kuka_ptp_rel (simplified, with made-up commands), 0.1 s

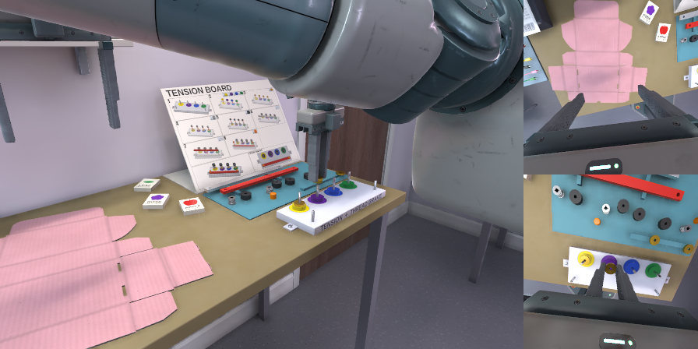R joints 86 25 -93 125 -96 88 -88, 450 -50 81, 0 0 -100, 14 -99 0, 25. L joints 137 74 -122 113 106 -98 36, 471 474 270, 0 0 -100, 0 -100 0, 128. Torso joints 671. Base. Camera -106 539 380, 75 -56 -35, -60 -80 0

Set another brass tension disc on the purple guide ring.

R: GRIP(0.2)
